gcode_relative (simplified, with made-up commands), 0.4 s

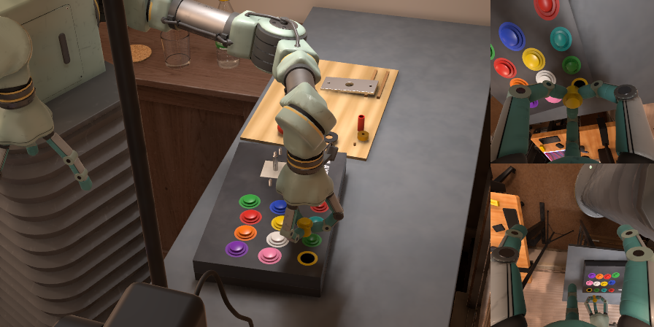R 305 -170 274, 0 0 -100, 0 100 0, 142, tips 0 -82 147, 71 41 147, -71 41 147. L 597 143 104, -1 0 -100, 79 61 -1, 18, tips 0 18 132, 15 -8 132, -14 -8 131. Base. Camera 1208 -625 1022, -55 57 -61, 74 67 -5

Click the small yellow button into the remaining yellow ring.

T1 G91 G1 X-0.2 Y-0.5 Z0.0
T2 G91 G1 X4.8 Y-4.9 Z-20.7 A0.0 B0.0 C0.0 S3.4
